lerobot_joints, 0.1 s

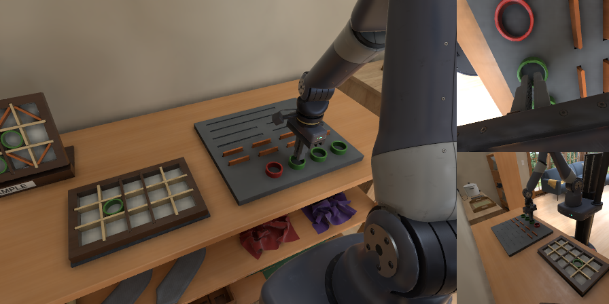R joints 18 41 101 0 38 -108, 444 -121 64, 0 0 -100, 100 0 0, 7. Torso joints 524. Base. Camera 6 302 605, 67 -30 -68, -41 -91 0
{"j1.pos": 17.6, "j2.pos": 41.5, "j3.pos": 100.6, "j4.pos": 0.1, "j5.pos": 37.8, "j6.pos": -107.6, "grip.pos": 6, "t1.pos": 523.5, "forward.pos": 0.0, "left.pos": 0.0, "turn_left.pos": 0.0}

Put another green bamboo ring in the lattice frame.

{"j1.pos": 17.5, "j2.pos": 42.1, "j3.pos": 100.7, "j4.pos": 0.1, "j5.pos": 37.1, "j6.pos": -107.5, "grip.pos": 8, "t1.pos": 523.4, "forward.pos": 0.0, "left.pos": 0.0, "turn_left.pos": 0.0}
